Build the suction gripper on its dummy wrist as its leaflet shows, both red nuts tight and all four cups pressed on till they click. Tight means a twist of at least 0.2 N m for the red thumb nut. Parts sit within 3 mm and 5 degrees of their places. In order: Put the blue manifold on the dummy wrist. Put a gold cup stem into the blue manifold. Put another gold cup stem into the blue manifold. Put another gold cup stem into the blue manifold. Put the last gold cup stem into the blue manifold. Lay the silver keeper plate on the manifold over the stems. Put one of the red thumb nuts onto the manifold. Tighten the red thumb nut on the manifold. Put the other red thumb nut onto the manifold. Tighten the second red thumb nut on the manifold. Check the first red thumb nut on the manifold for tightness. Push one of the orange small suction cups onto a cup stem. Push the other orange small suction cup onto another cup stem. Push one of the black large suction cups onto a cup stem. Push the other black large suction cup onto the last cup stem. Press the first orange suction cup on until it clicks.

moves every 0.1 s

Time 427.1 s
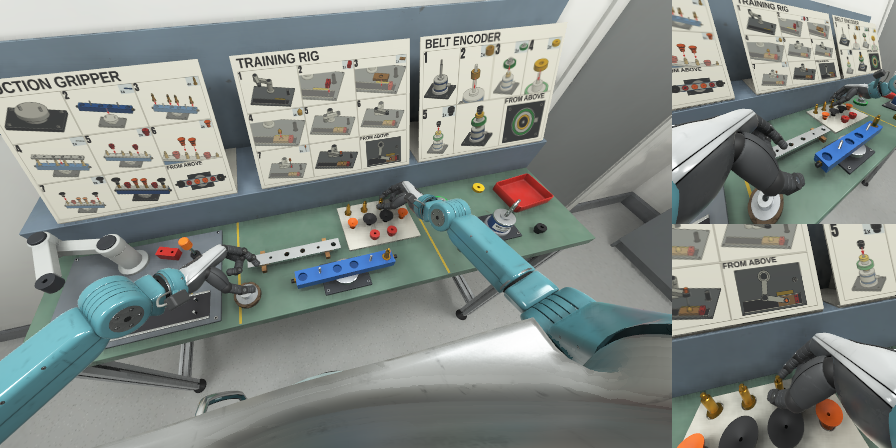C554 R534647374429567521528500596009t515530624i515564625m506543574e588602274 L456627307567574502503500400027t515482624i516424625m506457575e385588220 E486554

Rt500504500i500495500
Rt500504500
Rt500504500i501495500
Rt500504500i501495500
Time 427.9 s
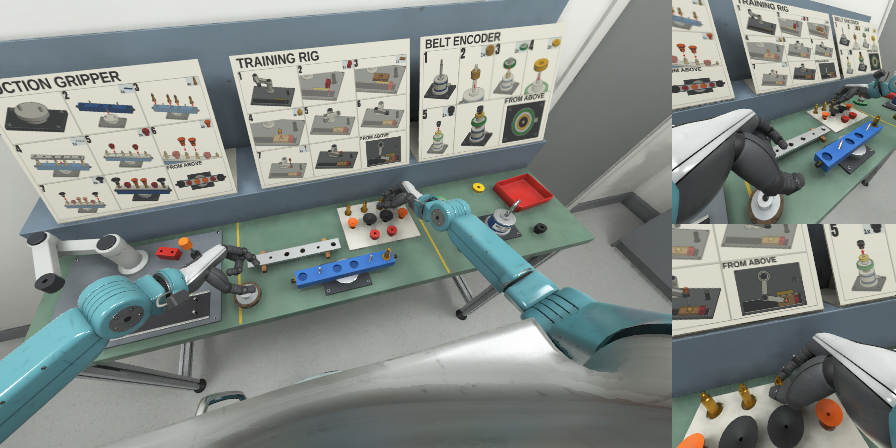C554 R534647374429567521528500596001t515535624i516558625m506543574e588602274 L456627307567574502503500400027t515482624i516424625m506457575e385588220 E486554

Ri501495498
Rm500500497
Rm500500497
Rm500500497
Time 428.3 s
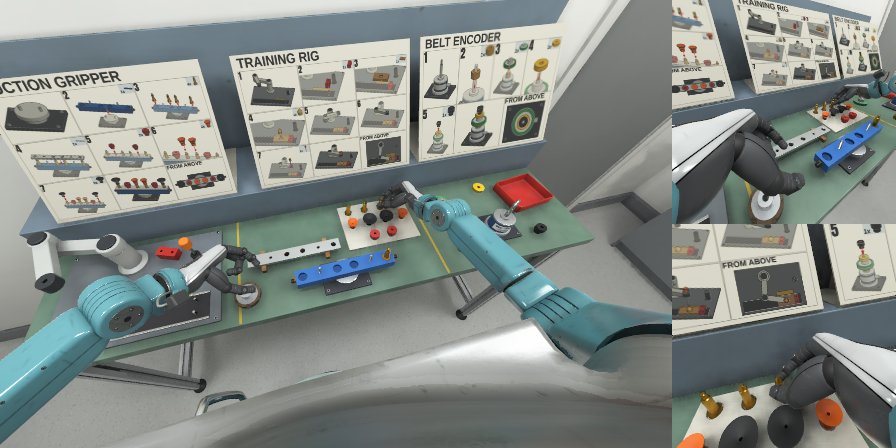C554 R534647374429567521528500596000t515536624i516558625m506544570e588602274 L456627307567574502503500400027t515482624i516424625m506457575e385588220 E486554

R500495500
R500486499m500500497
R498474497500499500500
R495462495500498500500e512495499
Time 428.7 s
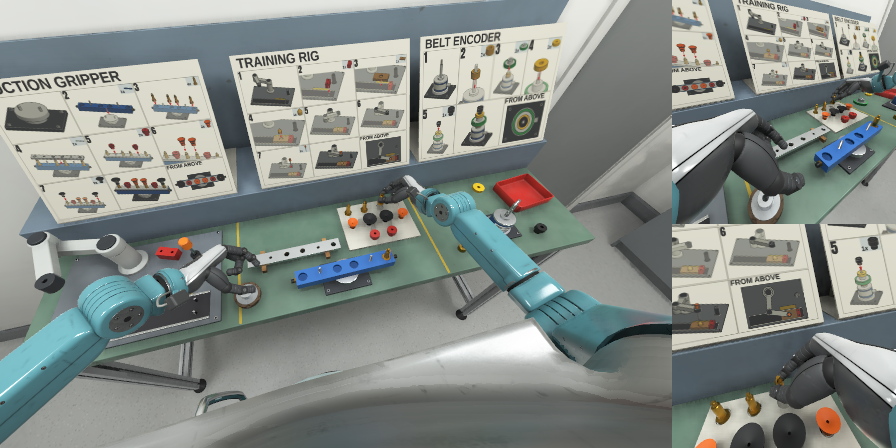C554 R534639373429567520527500596000t515536624i516558625m507544567e589602273 L456627307567574502503500400027t515482624i516424625m506457575e385588220 E486554

R488462487500496500500t501506498m500501498e512496497
R479472476500493500500
R471485467500492501500
R467494463500492501500
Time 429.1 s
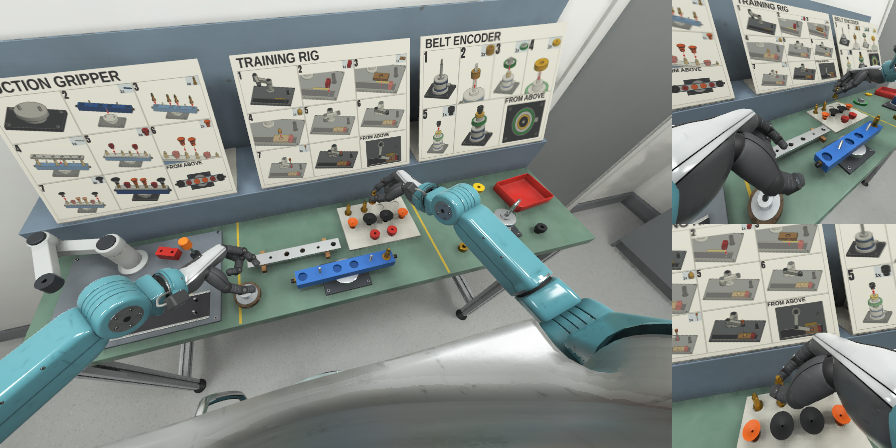C554 R524628362427567513518500598000t515536624i516558625m507545565e592602270 L456627307567574502503500400027t515482624i516424625m506457575e385588220 E486554

R466499461500492500500
R466500461500492500500
R465500461500492500500
R466500462500492500500
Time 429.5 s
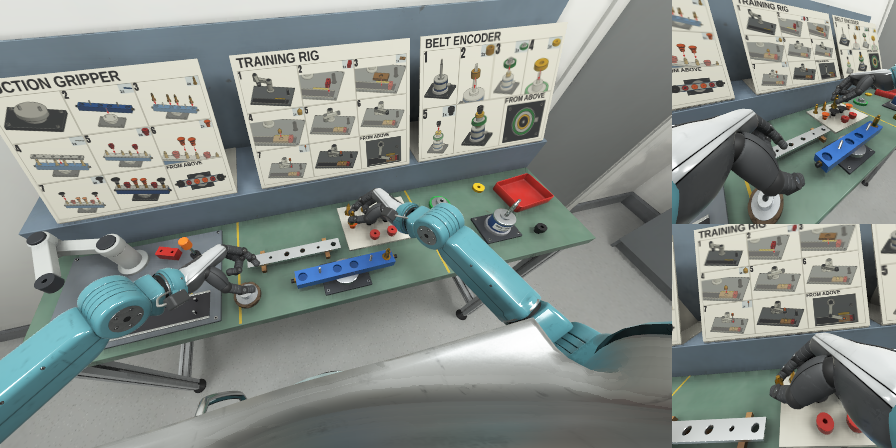C554 R509628345426567505507500600000t515536624i516558625m507545565e588606262 L456627307567574502503500400027t515482624i516424625m506457575e385588220 E486554

R466500461500492500500
R466500461500492501500
R466500462500492501500
R466500462500492500500
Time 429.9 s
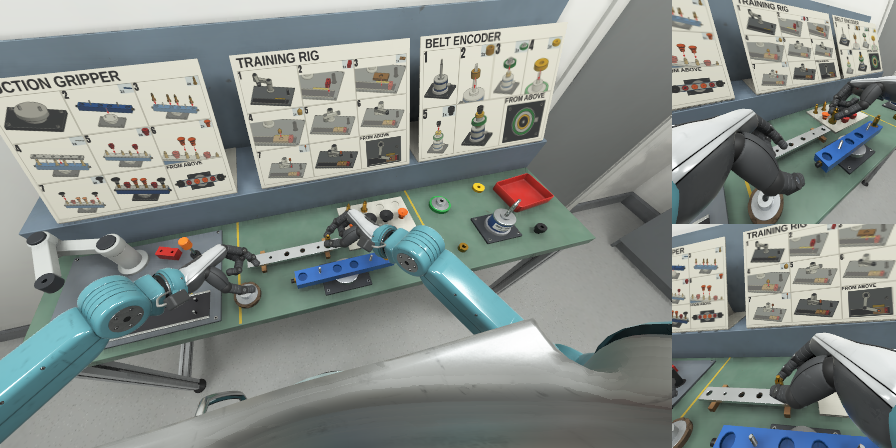C554 R494628328426567497495499600000t515536624i516558625m507545565e583609255 L456627307567574502503500400027t515482624i516424625m506457575e385588220 E486554

R467501463499493500500
R470502465499493500500
R476505472500495500500
R485509482
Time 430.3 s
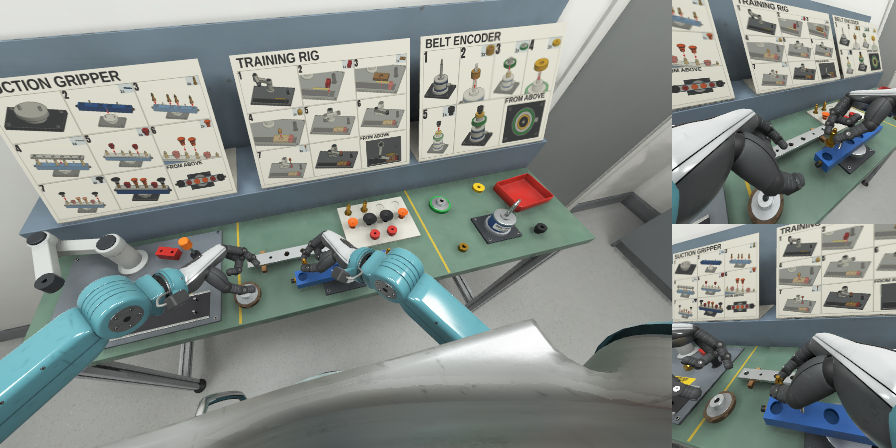C554 R482629314426567490487500599000t515536624i516558625m507545565e576612248 L456627307567574502503500400027t515482624i516424625m506457575e385588220 E486554

R493511491
R498509497
R499505500
R500503500
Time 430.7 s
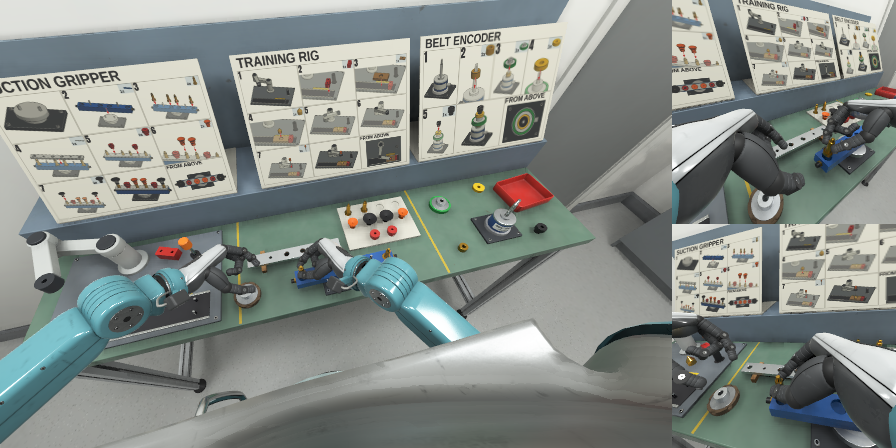C554 R481633313426567490487500599000t515536624i516558625m507545565e575612246 L456627307567574502503500400027t515482624i516424625m506457575e385588220 E486554

hold
hold
hold
R500504500
R500508500
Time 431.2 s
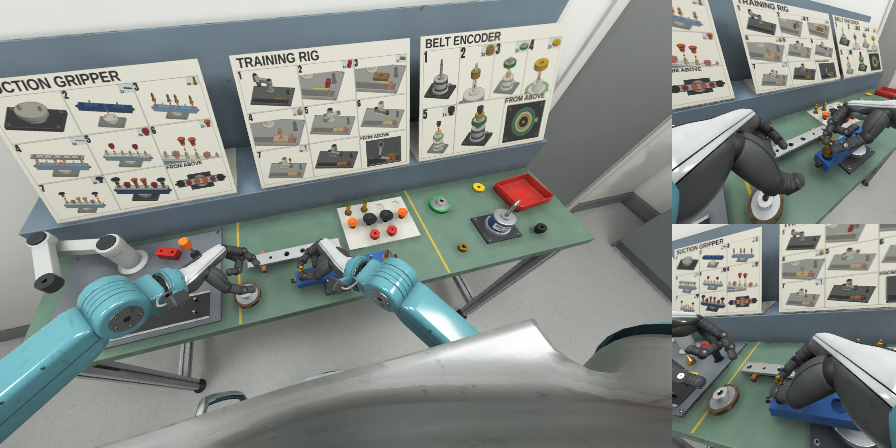C554 R481634313426567490487500599000t515536624i516558625m507545565e575612246 L456627307567574502503500400027t515482624i516424625m506457575e385588220 E486554

R500509499499500499500
R500507499
R499504500500500500500
R500503500
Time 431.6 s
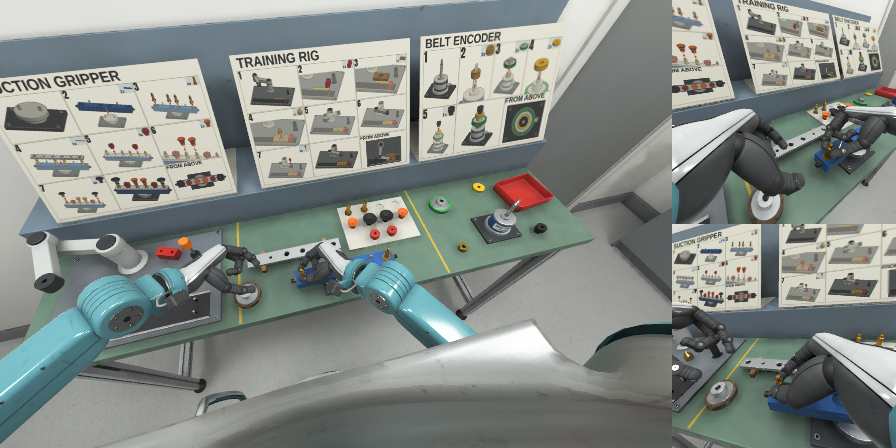C554 R481637312427567490487501599000t515536624i516558625m507545565e575612245 L456627307567574502503500400027t515482624i516424625m506457575e385588220 E486554

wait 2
R500501500
hold
Rt501504499i500496499
Rt500501500i500499500
Rt500499500i500501500
Rt500499500i500501500
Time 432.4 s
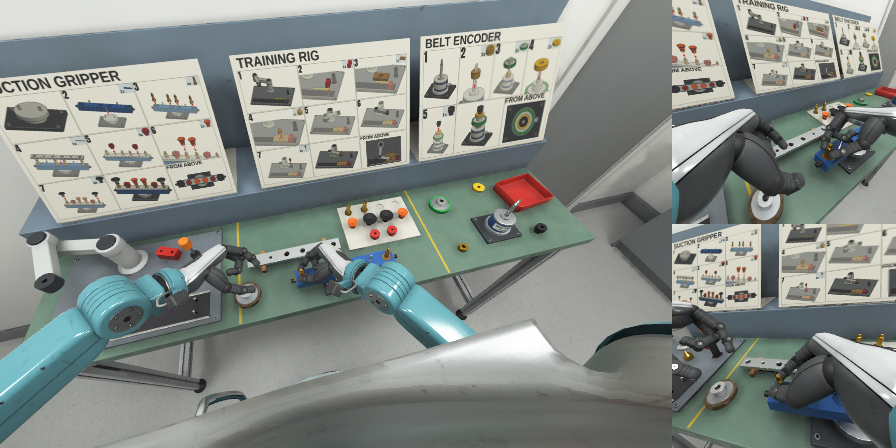C554 R481637312427567490487501599002t516535624i516559625m507545565e575612245 L456627307567574502503500400027t515482624i516424625m506457575e385588220 E486554

Rt500498500i500502500
Rt500497500i500503500
Rt500494500i500506500m500500501
Rt499493500i499506500m500501503
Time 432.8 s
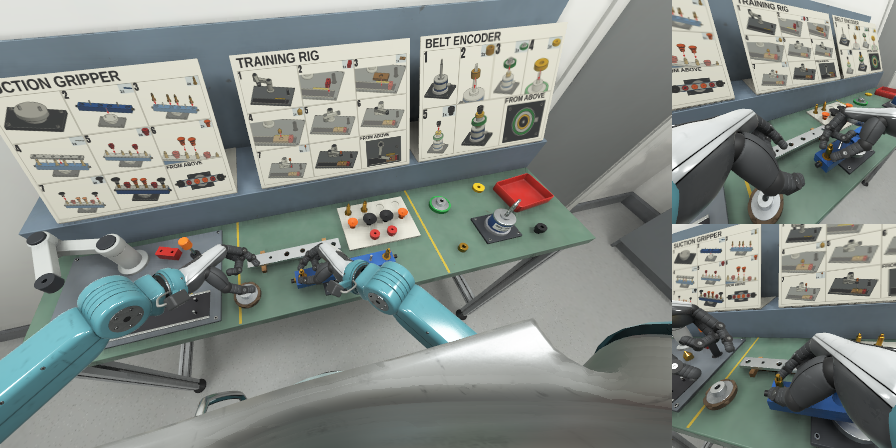C554 R481637312427567490487501599009t516531624i516564625m507545566e575612245 L456627307567574502503500400027t515482624i516424625m506457575e385588220 E486554

Rm500499507
hold
hold
Rm500500502
R501498501m500500502
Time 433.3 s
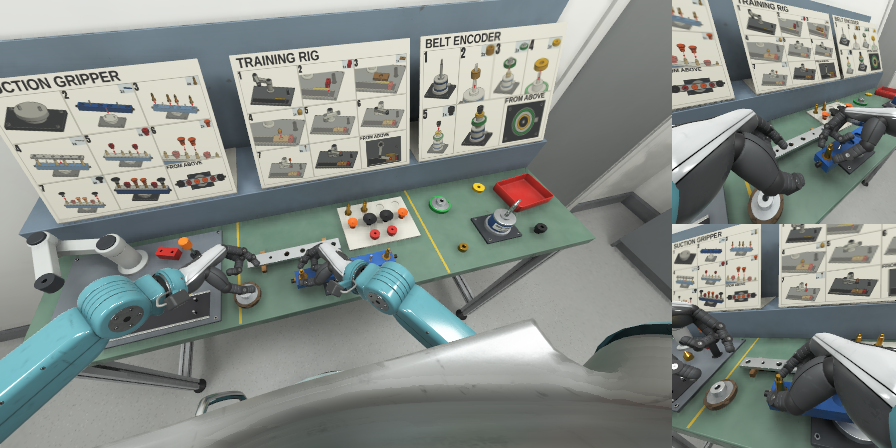C554 R481637312427567490487500599014t515527624i515567625m507544572e575612245 L456627307567574502503500400027t515482624i516424625m506457575e385588220 E486554

R507491502
R514485504e514496506
R522487514500503500500e518495509
R529492526500506500500
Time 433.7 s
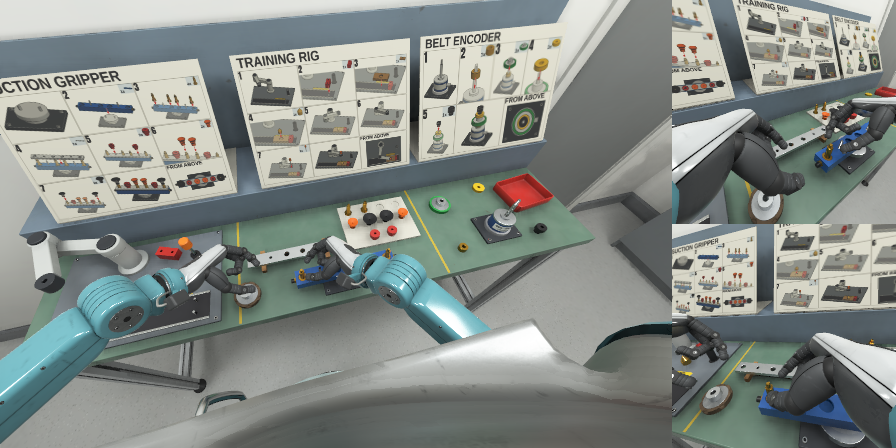C554 R487632315427567491489500599014t515527624i515567625m507544574e580611248 L456627307567574502503500400027t515482624i516424625m506457575e385588220 E486554

R533497535500507500500
R535499540500508500500
R535502541500509500500
R535502541501510500500
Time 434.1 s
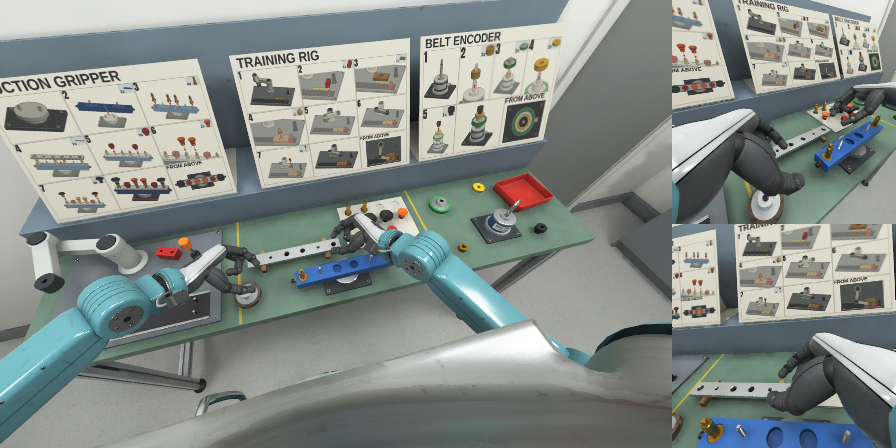C554 R502632332426567500500501600014t515527624i515567625m507544574e586608254 L456627307567574502503500400027t515482624i516424625m506457575e385588220 E486554

R535503541501510500500
R535504541500509500500
R535506540500509500500
R535507540500510500500
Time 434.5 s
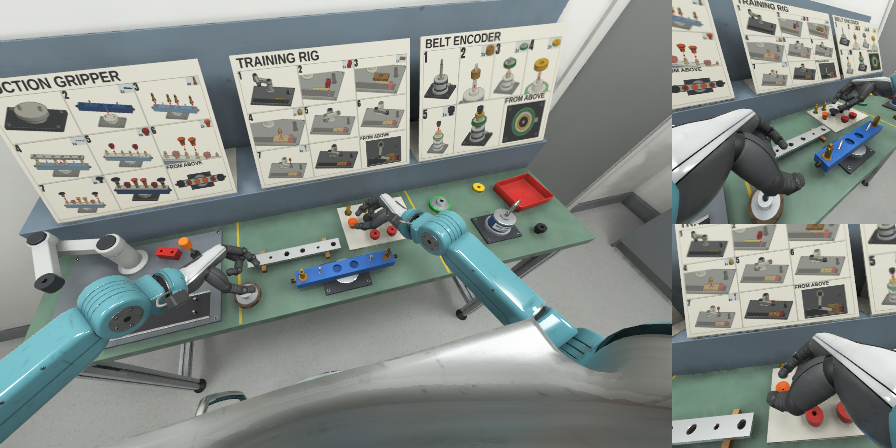C554 R517634350427567510514500599014t515527624i515567625m507544574e590606260 L456627307567574502503500400027t515482624i516424625m506457575e385588220 E486554

R534507540501510500500
R531508538501508500500
R519511530500506500500
R506513521500505499500
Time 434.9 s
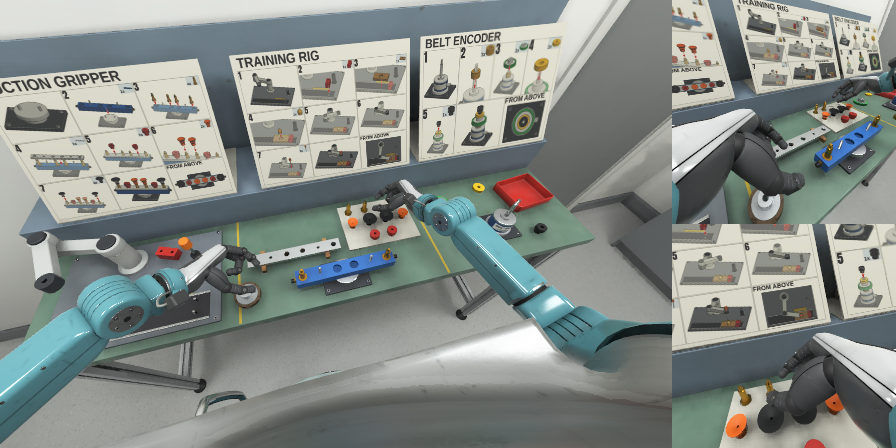C554 R529637366428567519526500597014t515527624i515567625m507544574e590604268 L456627307567574502503500400027t515482624i516424625m506457575e385588220 E486554

R497511511
R495507505
R497504501
R498502500
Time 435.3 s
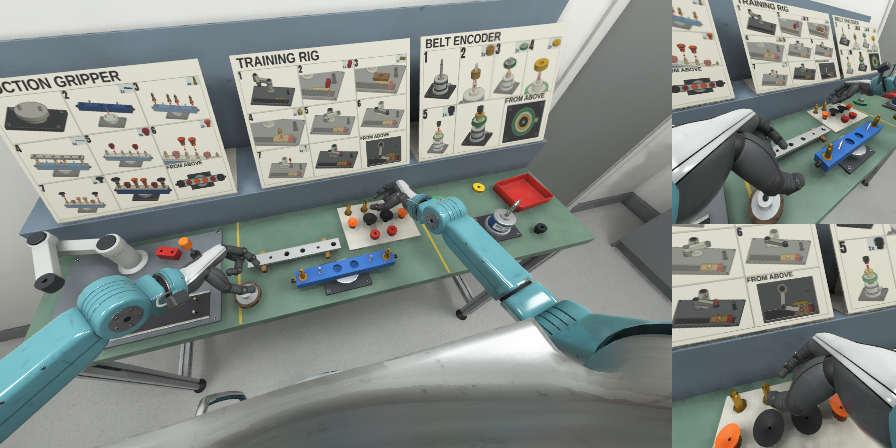C554 R528641370429567521528500596014t515527624i515567625m507544574e586605270 L456627307567574502503500400027t515482624i516424625m506457575e385588220 E486554

hold
hold
hold
R493506502
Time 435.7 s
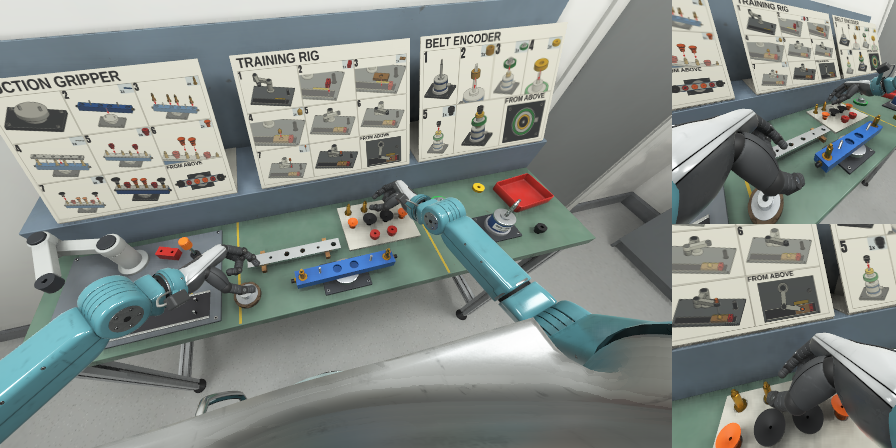C554 R528641369429567521528500596014t515527624i515567625m507544574e586605270 L456627307567574502503500400027t515482624i516424625m506457575e385588220 E486554

R487512504
R486513505
R489511504
R494506502
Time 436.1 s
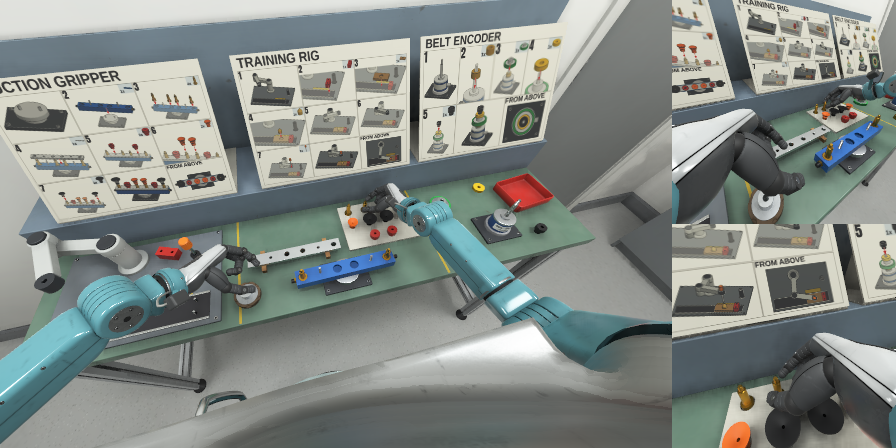C554 R523646371429567521528500596014t515527624i515567625m507544574e580606272 L456627307567574502503500400027t515482624i516424625m506457575e385588220 E486554

hold
hold
hold
Rt500504500i500495500
hold
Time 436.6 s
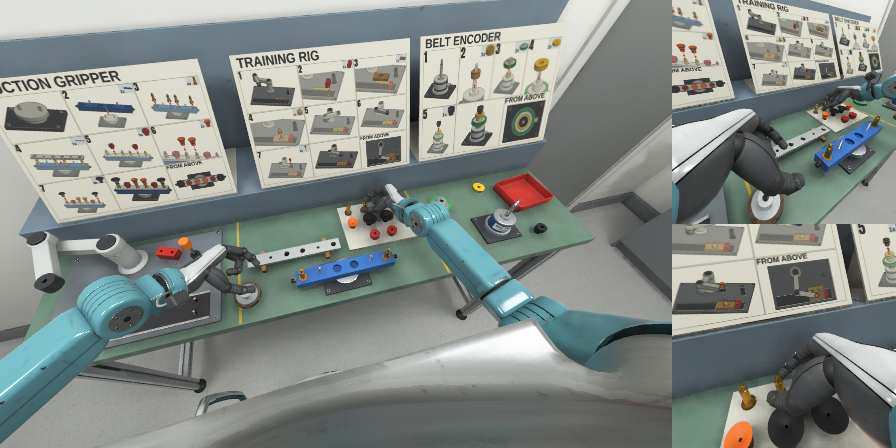C554 R522646371429567521528500596011t515528624i515565625m507544574e580606272 L456627307567574502503500400027t515482624i516424625m506457575e385588220 E486554

Rt500504500i500495500
Rt500504500i500495500
Ri500495500
Rt500503500i501495500
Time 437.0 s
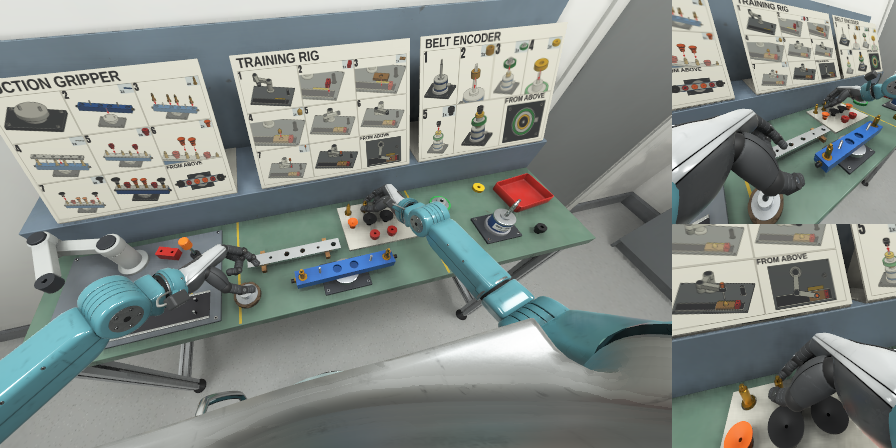C554 R522646371429567521528500596004t515533624i516559626m507544574e580606272 L456627307567574502503500400027t515482624i516424625m506457575e385588220 E486554

Rt500504500i501495500
hold
Rt500501500i500497499
Rt501505498i501494497m500500498
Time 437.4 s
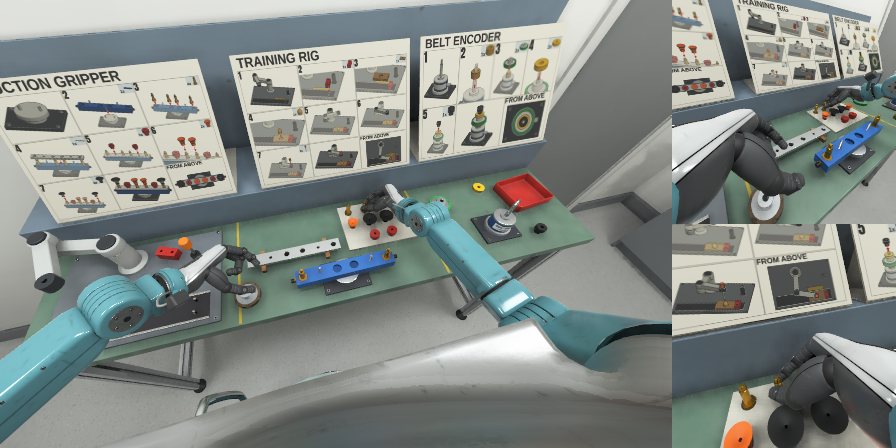C554 R522646371429567521528500596002t515533625i516557626m507544574e580606272 L456627307567574502503500400027t515482624i516424625m506457575e385588220 E486554

Rm500500497
Rt500507498i501493498m500500497
Rm500500497
Rm500500497
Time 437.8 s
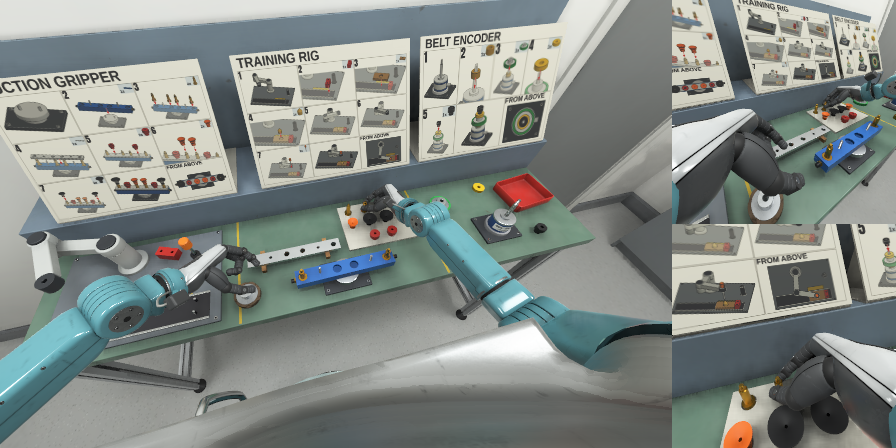C554 R522646371429567521528500596001t515534624i516556625m507544570e580606272 L456627307567574502503500400027t515482624i516424625m506457575e385588220 E486554

Rm500500497
R500495500
R500486499m500500497
R499474497
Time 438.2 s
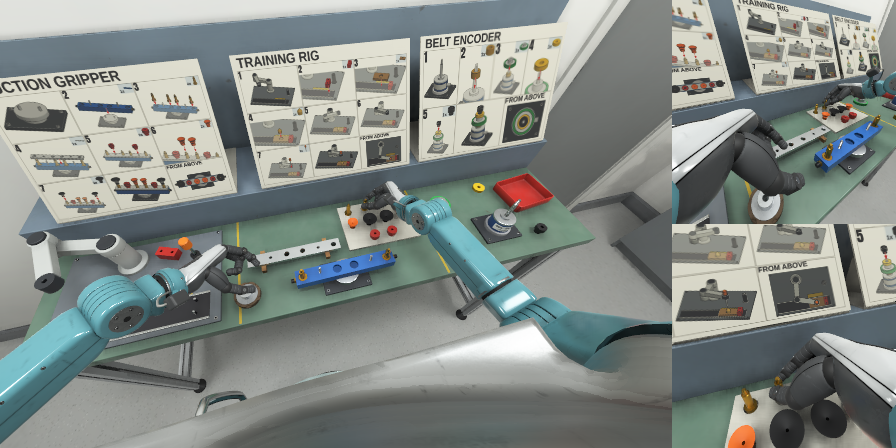C554 R522642371429567521528500596001t515534624i516556625m507544567e580606272 L456627307567574502503500400027t515482624i516424625m506457575e385588220 E486554

R497462493500499501500e511497499
R494462484500497501500e513497495
R489473470500495500500e510501485
R484485460500495500500e507504477
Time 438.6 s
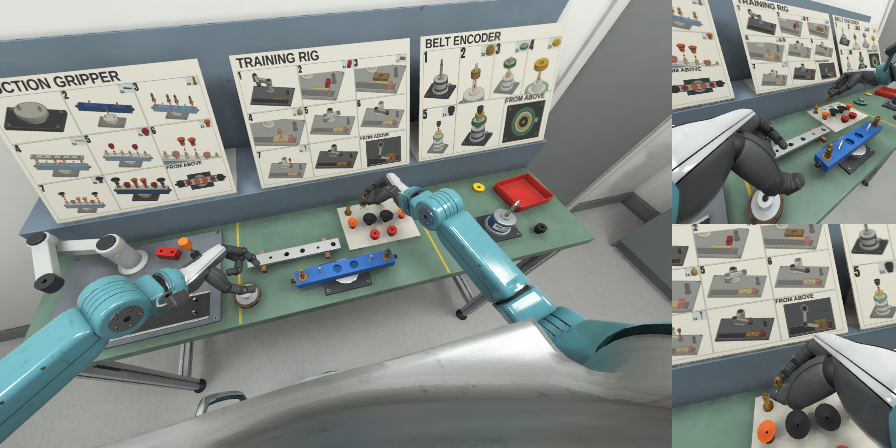C554 R519629361428567518524500597001t515534624i516556625m507544566e584606268 L456627307567574502503500400027t515482624i516424625m506457575e385588220 E486554

R482494454500494500500e505505472
R481499453500494500500e503505470
R481500453500494500500
R481500453499494500500
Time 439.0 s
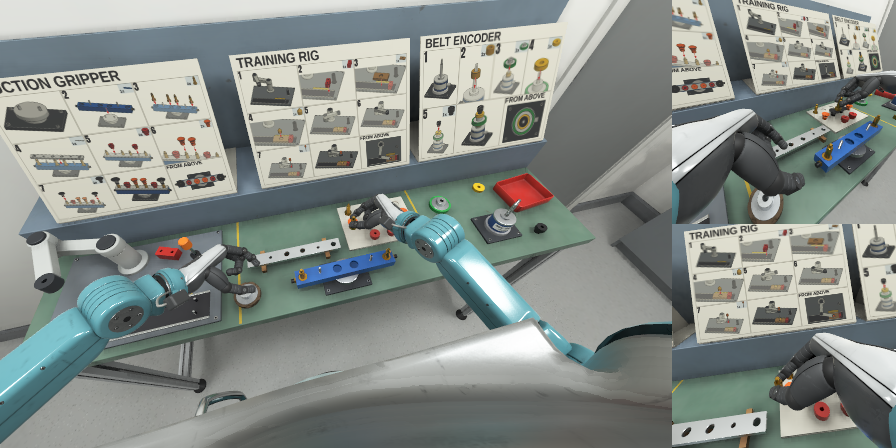C554 R511628341427567512516499599001t515534624i516556625m507544566e586608255 L456627307567574502503500400027t515482624i516424625m506457575e385588220 E486554

R481500452499494501500
R483501454500495501500
R484503458500495500500t502507498
R487506467500496500500
